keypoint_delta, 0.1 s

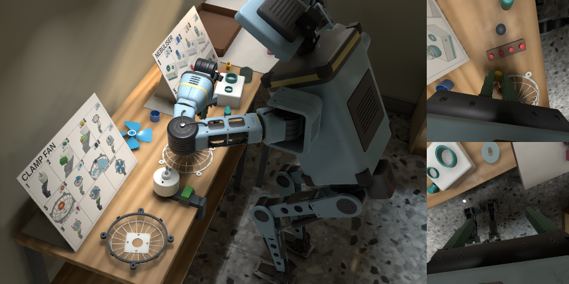R 371 1077 1729, 0 100 0, 50 0 87, 110. L 53 1216 1449, 0 100 1, 58 1 -82, 17. Base. Camera 1303, 5 68 73, 100 -8 0

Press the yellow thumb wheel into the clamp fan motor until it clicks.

R500500500 L491497449490500512510500486
